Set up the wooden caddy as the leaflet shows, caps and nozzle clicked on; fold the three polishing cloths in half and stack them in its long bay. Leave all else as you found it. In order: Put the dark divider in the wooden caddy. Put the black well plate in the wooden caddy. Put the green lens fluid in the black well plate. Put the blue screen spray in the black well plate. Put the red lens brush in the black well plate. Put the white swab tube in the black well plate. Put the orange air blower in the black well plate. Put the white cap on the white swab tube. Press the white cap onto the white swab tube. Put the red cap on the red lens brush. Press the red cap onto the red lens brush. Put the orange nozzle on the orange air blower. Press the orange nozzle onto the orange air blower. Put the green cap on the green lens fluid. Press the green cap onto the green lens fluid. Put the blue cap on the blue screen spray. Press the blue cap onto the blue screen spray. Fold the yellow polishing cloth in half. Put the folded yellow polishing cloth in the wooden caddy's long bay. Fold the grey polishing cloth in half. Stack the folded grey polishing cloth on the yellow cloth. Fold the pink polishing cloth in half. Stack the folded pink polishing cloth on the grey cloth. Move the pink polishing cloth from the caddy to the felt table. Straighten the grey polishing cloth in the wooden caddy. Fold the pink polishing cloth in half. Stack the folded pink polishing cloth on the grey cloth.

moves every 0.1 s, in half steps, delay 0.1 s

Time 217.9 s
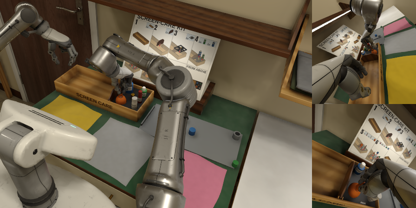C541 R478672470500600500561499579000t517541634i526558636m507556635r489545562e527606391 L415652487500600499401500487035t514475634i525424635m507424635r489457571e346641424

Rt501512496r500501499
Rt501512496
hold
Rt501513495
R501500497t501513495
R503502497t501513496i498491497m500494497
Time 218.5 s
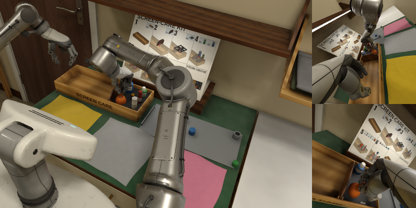C541 R478672470501600500561499579000t517541634i526558636m507556635r489546561e527606391 L415652487500600499401500487035t514475634i525424635m507424635r489457571e346641424

R503506497t501513496
R503508497t501513496r500500501
R501512497t500507498i498494498m500497499r500500502
R501516497t500506498r500499503
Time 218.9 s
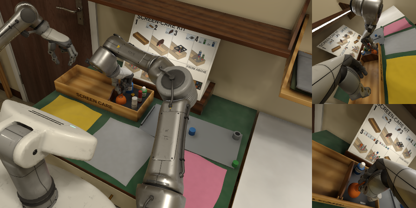C541 R479672470500600501561499579000t517541634i526558636m507556635r489546561e527606391 L415652487500600499401500487035t514475634i525424635m507424635r489457571e346641424

R501518497r500499503
R501520497t501507498r500499503
R499520498498500501500m500498499
R498520496
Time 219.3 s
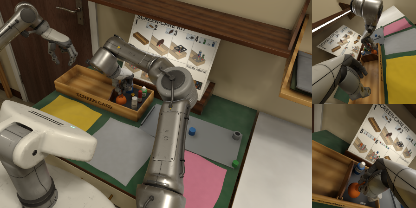C541 R479673470500600501562499579000t517540634i526557636m507556635r489545565e527607392 L415652487500600499401500487035t514475634i525424635m507424635r489457571e346641424

hold
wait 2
R499516498
R499518498
R500522496
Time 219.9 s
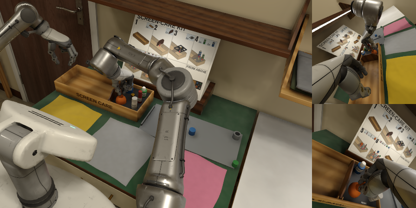C541 R479674470500600501562499579000t517540634i526557636m507556635r489545565e527607392 L415652487500600499401500487035t514475634i525424635m507424635r489457571e346641424

R500524496
R498524496
hold
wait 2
R498520496
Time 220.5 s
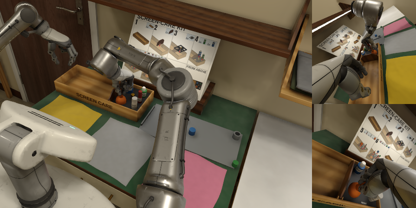C541 R479674470500600501562499579000t517540634i526557636m507556635r489545565e527607392 L415652487500600499401500487035t514475634i525424635m507424635r489457571e346641424

R498516496
R498508496
R498502496
R498500496
R500498496
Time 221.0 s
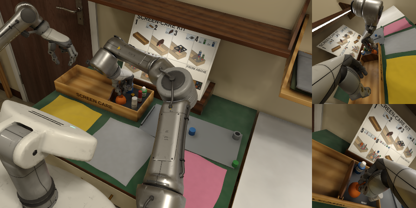C541 R479674470500600500562500579001t517540634i526557636m507556635r489545565e527607391 L415652487500600499401500487035t514475634i525424635m507424635r489457571e346641424

hold
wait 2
Rt500504499i499497499m500498499
Rt500499500i500499500m500499500
Ri500501500m500501500
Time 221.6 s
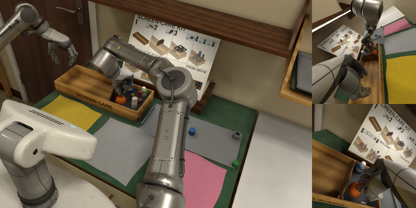C541 R479673470500600500562500579002t517539634i527558637m507557635r489545565e527607391 L415652487500600499401500487035t514475634i525424635m507424635r489457571e346641424

Rt500499500
Rt500499500i500501500m500502500
Rt500498500i500501500m500502500
Rt499495500i500505500m500506500
Rt499493500i499512499m500512500r500499503
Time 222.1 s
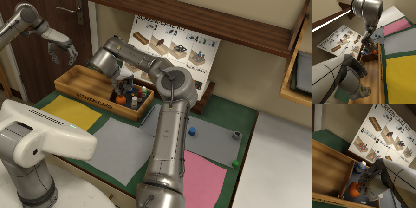C541 R479673470500600500562500579007t516537634i526560636m507559635r489545565e527607391 L415652487500600499401500487035t514475634i525424635m507424635r489457571e346641424

Rt498491500i499516498m500514500r500499504
Rt499492500i499511499r500499504
Rt499496500i500504500m500504500r500500503
Rt500500499i500499500r500500502
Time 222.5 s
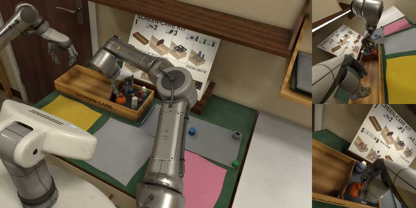C541 R479674470500600500562500579030t515528634i525575635m507573635r489544570e527607391 L415652487500600499401500487035t514475634i525424635m507424635r489457571e346641424

Rt500501500i500498500
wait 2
R501500497
R499504498
R499510498
